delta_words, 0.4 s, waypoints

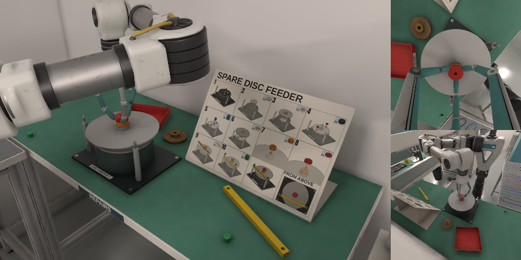R -218 472 871, 0 100 0, -60 0 -80, 32, tips 0 -23 198, 19 12 199, -19 12 199. Base. Camera 627, 0 51 86, 100 0 0

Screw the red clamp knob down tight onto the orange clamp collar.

R right 0 cw 61 close 15t500514496i480488492m517486493
